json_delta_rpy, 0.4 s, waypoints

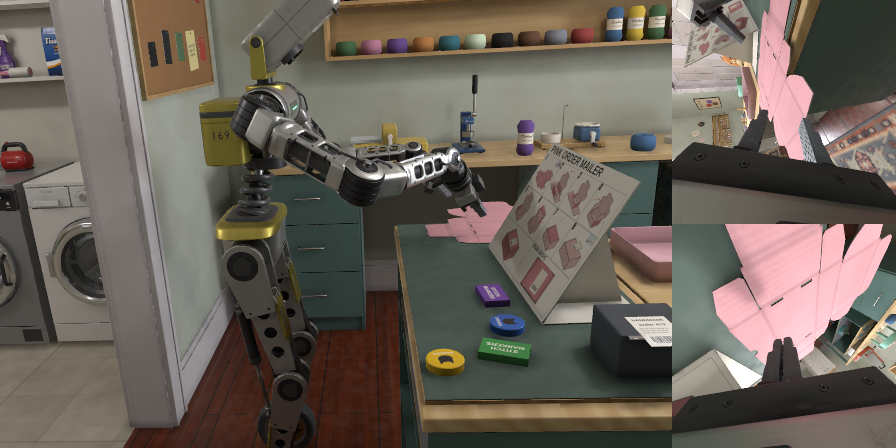R 599 -50 945, 52 40 -76, 0 88 47, 2. L 553 267 934, 48 -77 -42, -5 45 -89, 44. Base. Camera 323 -1507 1375, -7 95 -30, 100 6 -5

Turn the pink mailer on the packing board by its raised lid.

{"right": {"position": {"x": 14.4, "y": 28.9, "z": -53.4}, "rotation": {"roll": 1.8, "pitch": -3.5, "yaw": -1.5}, "grip": 0.00}, "left": {"position": {"x": 2.7, "y": 1.5, "z": -56.5}, "rotation": {"roll": -23.9, "pitch": -3.2, "yaw": 7.8}, "grip": 0.35}}
